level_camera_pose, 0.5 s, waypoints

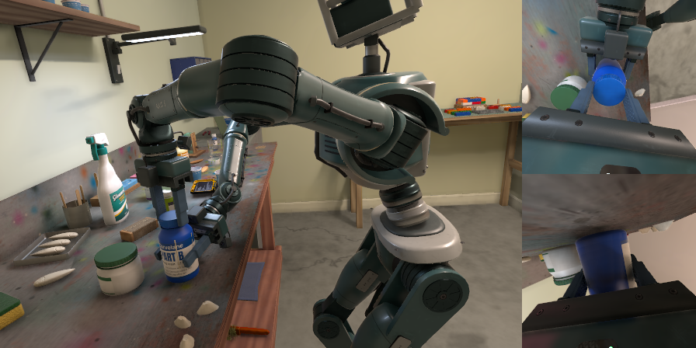R -210 340 594, -46 25 -85, 88 0 -47, 66. L -204 258 606, 0 100 -2, 83 -1 -56, 51. Base. Camera 392, -3 29 96, 100 10 0
R447585398454525415588500453066 L449564402500600498583499444051 B500500500

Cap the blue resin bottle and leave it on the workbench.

R448585398455526415588499453061 L449565402500600499531499405047
